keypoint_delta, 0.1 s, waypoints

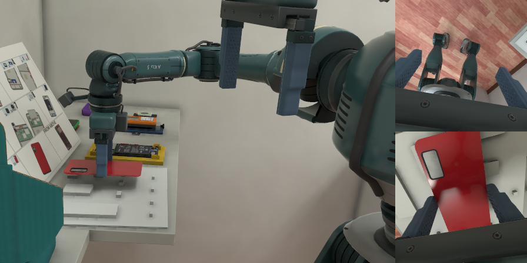R -172 364 841, 0 100 -1, -7 1 100, 74. L 73 99 468, 0 100 0, -45 0 90, 110. Camera 421, 2 31 95, 100 -8 0

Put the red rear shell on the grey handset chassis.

R505500533499501506496500497 L500500500500500500501500500
